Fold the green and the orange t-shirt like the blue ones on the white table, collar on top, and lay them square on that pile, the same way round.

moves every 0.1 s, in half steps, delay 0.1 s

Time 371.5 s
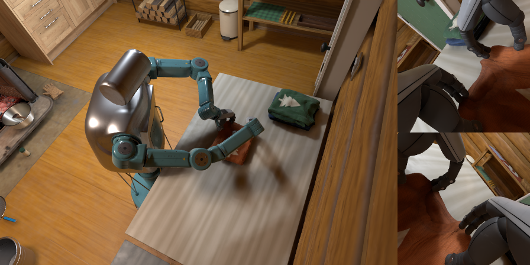C557 R536796438500600500514500599048t515515624i521578625m504578625e476746377 L508796452500600500422500437046t515484624i521423626m504423625e475744508

R500526500 L500526500e502496499
R500514500 L500514500
hold
L500500500
hold
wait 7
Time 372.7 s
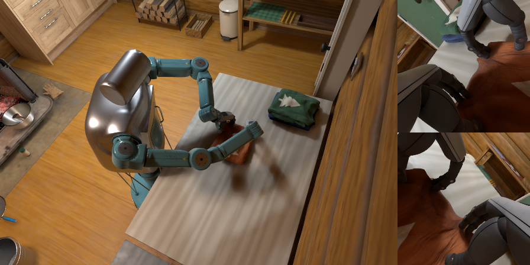C557 R536800438500600500514500599048t515515624i521578625m504578625e475748378 L508800452500600500422500438046t515484624i521423626m504423625e475743507

R500502500 L500502500
R500504500 L500504500
R500506500 L500504500
R500506500 L500504500
R500508500 L500504500t500501500
R500508500t500501500 L500504500
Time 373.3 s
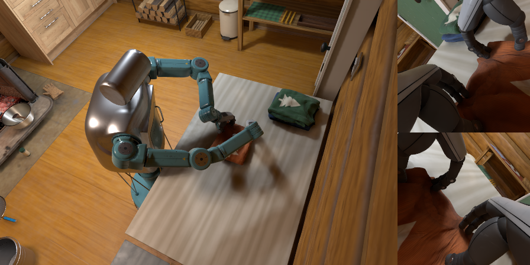C557 R536801438500600500514500599048t515515624i521578625m504578625e475748378 L508801452500600500422500438046t515484624i521423626m504423625e475743507

R500506500 L500504500
R500506500
R500506500 L500504500
hold
Rm500499500
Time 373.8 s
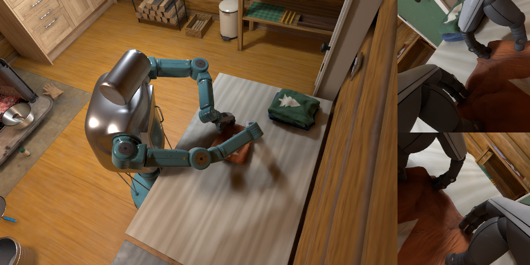C557 R536803438500600500514500599047t515516624i521578625m504578625e475749379 L508802452500600500422500438046t515484624i521423626m504423625e475744507

L500502500
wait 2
Rm501500500
Ri500499500 Lt500501500
hold
Rt501502500m500499500 Lt500499500i500502500m500502500
R500504500t500505500i500496500m499495500 L502502500t500495500i500506500m500505500
L502504500m500505500
R500506500i500496500m500495500 Lt500495500i500506500m500505500
Rt500504500i500496500m500495500 L500504500t500496500i500506500m500505500
Rt500504500i500496500m500495500 L500506500t500496500i500507500m500505500
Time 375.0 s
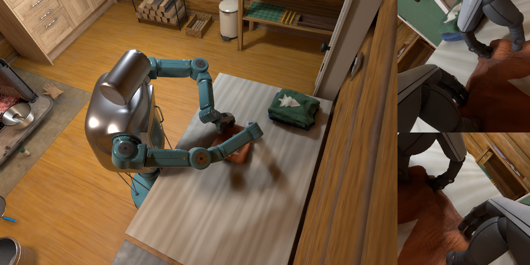C557 R536803438500600500514500599041t515518624i521574625m504573625e475749379 L508802452500600500422500438038t515481624i521428626m504427625e475744507

R500506498t500505500i500496500m500495500 Lt500495500i500507500m500505500
Rt500505500i500496500m500495500 Lt500495500i500507500m500505500
Rt500506500i500496500m500495500 Lt500494500i500507500m500506500
Rt500506500i500495500m500495500 L502506500t500493499i500508499m500506499
Rt500507500i500495500m500494500 Lt500493499i500508499m500506499
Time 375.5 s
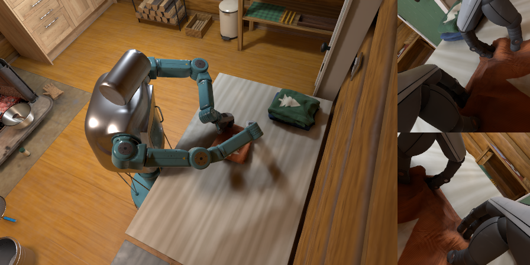C557 R536803438500600500514500599032t515521625i521569625m504567626e475749379 L508803452500600500422500438026t515477625i521438626m504435626e475744507

R500508498t500508500i500495500m500494500 Lt500495500i500507500m500506500
Rt500503499i500494500m500494499 L500506502t501498499i500507499
Ri500494500m500493499 Lt501498500i500508499m500505500
R500508498i500493499m500493499 Li500508498m500506499
R500506498i500492499 Li500507498m500506500
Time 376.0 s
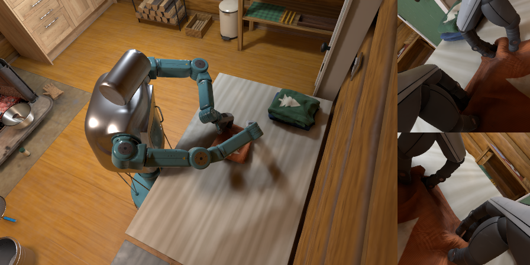C557 R536803438500600500514500599024t515523625i521563626m504560626e475749379 L508803452500600500422500438017t515476625i521446626m504442626e475744507

Ri500493499m500494499 Lm500506499
Ri500493500m500494500 Lm500506500
R501508496i500493500m500494500 Lm500506499
Ri500492499m500493499 Lt500491498i499502499m500502499
Ri500490498m501492499 Lt502477494i498511495m500505496
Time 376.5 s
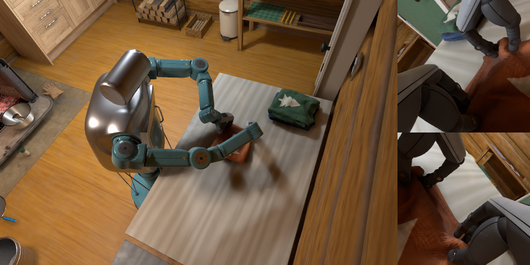C557 R536803439500600500514500599018t515522625i522557627m504554627e475749379 L508803452500600500422500438011t515476625i522450625m504450626e475744507

Rt501514498i499489496m501494497 Lt503465488i497519491m501509495
Rt502528492i497482492m501491494 Lt504462484i497523488m501510494
R499508496t504540485i496476488m501487492 L500506500m501510494
Rt504539484m501487493 Lt504464484i496524487m499511494
Ri495482490 L500508500
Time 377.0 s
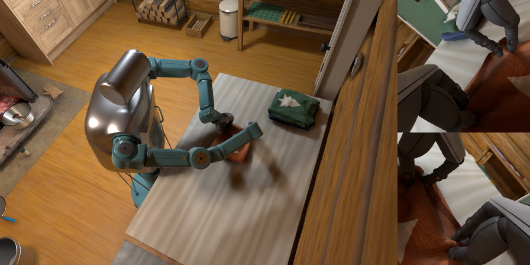C557 R536803438500600500514500599005t515526624i523544623m504548624e474749379 L508803452500600500422500438002t516469624i521451625m505452624e475744507

Rt505540484i496480489m501488494 Lt504463483i496525486m503511494
Rt505540483i496479487 Lt504462483m502512494
L502506500m502513494
Rt505540483
L502508500t504461482
